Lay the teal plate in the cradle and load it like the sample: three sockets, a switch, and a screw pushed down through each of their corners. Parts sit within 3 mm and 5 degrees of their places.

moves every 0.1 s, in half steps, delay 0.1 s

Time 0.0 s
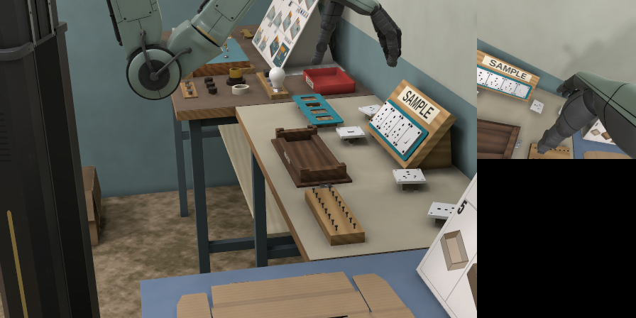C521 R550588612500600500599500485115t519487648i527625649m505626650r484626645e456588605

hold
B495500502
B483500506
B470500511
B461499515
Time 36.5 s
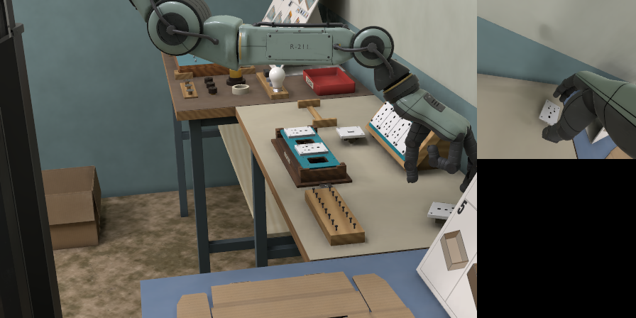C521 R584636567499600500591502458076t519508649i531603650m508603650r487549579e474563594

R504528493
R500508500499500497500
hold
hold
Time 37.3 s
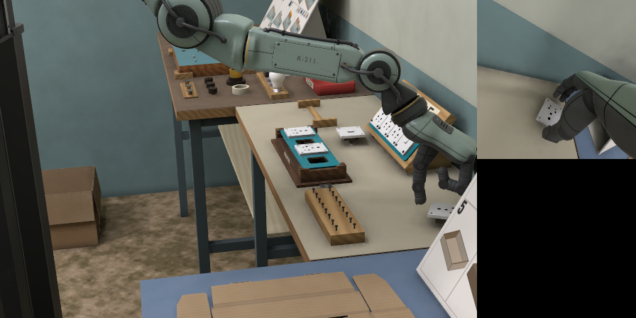C521 R585643565500600500592500460076t519508649i531603650m508603650r487549579e476562593

R497512501
R500504500
R500500500
hold
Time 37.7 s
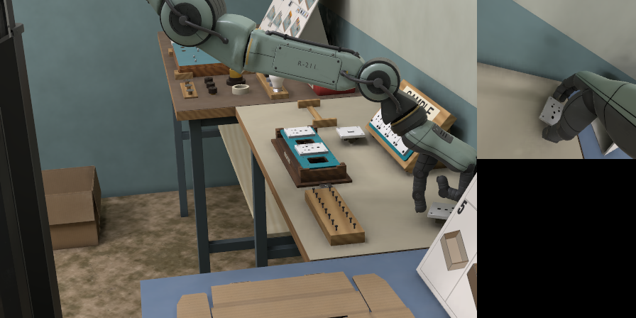C521 R585647565500600500592500460076t519508649i531603650m508603650r487549579e477561592

Rt500499500m500498500
Rt500502500i500496500m500495500
Rt500506500i500493500m500495500
Rt500509500i500497500m500495500
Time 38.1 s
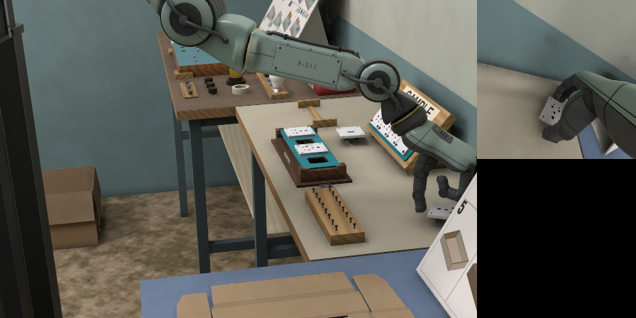C521 R585647565500600500592500460074t519508649i531602650m508601650r487549579e477561592

Ri500496500m500496500
Rt500502499i500496499
Rt500498499i500500499
Rt501511498i499496499m500493498r500500499
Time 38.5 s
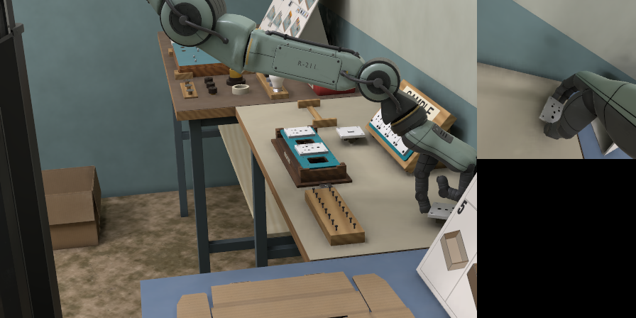C521 R585647565500600500592500460061t519516649i531595650m508596650r487549579e477561592

R496498503500502500500t502526496i499488499m500487497r500500496
R485484517500514500500t502528496i499487499m500486497
R471470532500528500500t501520498i499491500m500489498r500500496
R456474545499538502500t500511499i499495500m500493499r500500497
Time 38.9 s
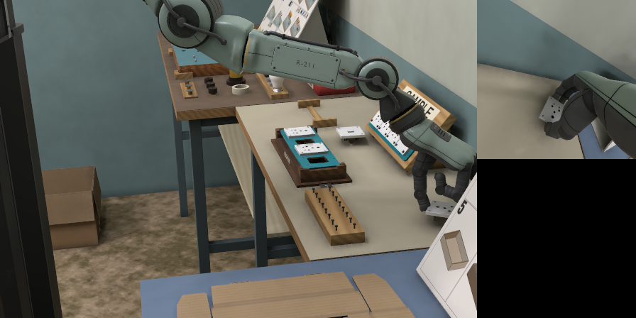C521 R584645567500600501590500456056t520519648i531594650m508594650r487549576e474563594

R449488551499546502500t500507499i500497500m500495499r500500497
R447500554499550502500t500504499i500498499m500496499r500501497
R445504558499552502500t499503500i500499500m500497500r500501497
R441504560499556502500t499502500i500501500m500498500r500501498
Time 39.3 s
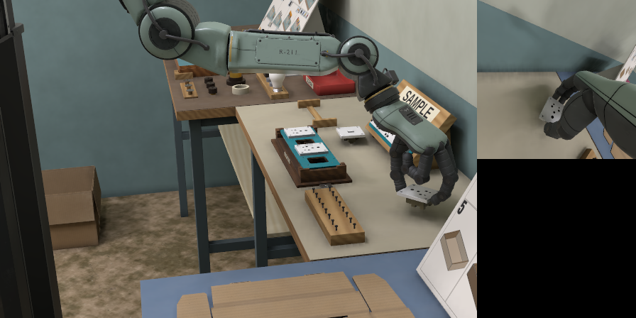C521 R572642579500600500567500426058t520517648i531595650m508594650r487549572e463570605

R436504567499560502500t500501500m500499500r500500501
R434504570499562502500r500500503
R442510560501554503500
R456516545501540503500t500504500i500499500m500497499
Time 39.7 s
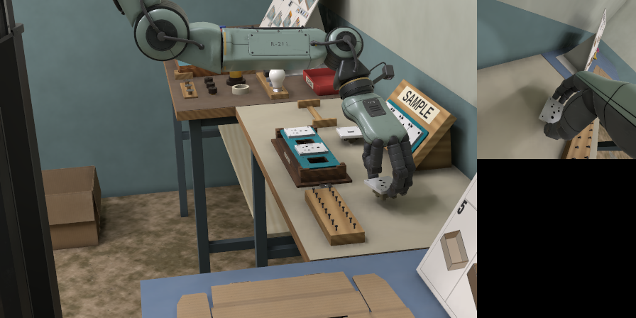C521 R560643591501600500534499406060t519516649i531596650m508595650r487550572e460571610

R474512525501524503500t500506500i500498500m500496499
Rr500500498
R499500502t500506500i500497500m500496500r500501497
Rt500505500
